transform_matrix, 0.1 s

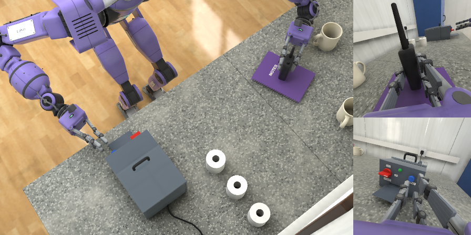R 438 -369 912, 97 24 -8, 25 -97 0, 17. L 599 384 897, 50 -85 -17, -86 -51 0, 33. Camera 1072 -406 2370, -34 20 -92, 59 81 -5
right matrix: 0.082 0.246 0.966 0.438 0.020 -0.969 0.245 -0.369 0.996 -0.001 -0.085 0.912; gripper: 0.017
left matrix: 0.086 -0.863 0.498 0.599 -0.147 -0.506 -0.850 0.384 0.985 0.000 -0.171 0.897; gripper: 0.033

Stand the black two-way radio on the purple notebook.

right matrix: 0.091 0.364 0.927 0.421 0.035 -0.931 0.362 -0.370 0.995 0.000 -0.097 0.914; gripper: 0.054
left matrix: 0.086 -0.862 0.499 0.599 -0.149 -0.506 -0.849 0.384 0.985 -0.001 -0.172 0.891; gripper: 0.000
